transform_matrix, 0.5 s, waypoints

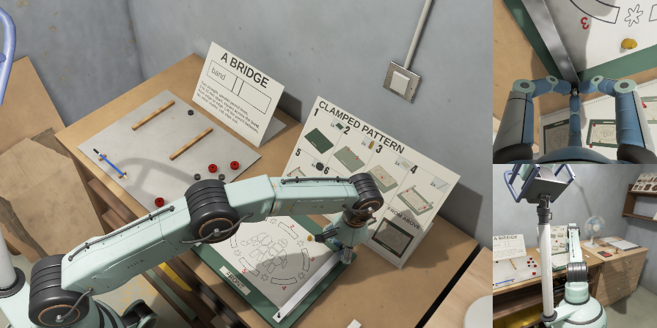R 566 -325 42, 0 1 -100, 77 64 0, 14, tips 0 -15 132, 13 7 132, -13 8 131. Base. Camera -50 -574 1147, 44 45 -78, 72 -70 1
matrix: -0.636 0.772 -0.001 0.566 0.772 0.636 0.008 -0.325 0.007 0.004 -1.000 0.042; gripper: 0.014; thumb: 0.000 -0.015 0.132; index: 0.013 0.007 0.132; middle: -0.013 0.008 0.131
base: 0.000 0.000 0.000

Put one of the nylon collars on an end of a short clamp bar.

matrix: -0.636 0.772 0.000 0.566 0.772 0.636 0.008 -0.325 0.006 0.004 -1.000 0.039; gripper: 0.000; thumb: 0.000 -0.011 0.128; index: 0.008 0.005 0.128; middle: -0.007 0.005 0.127
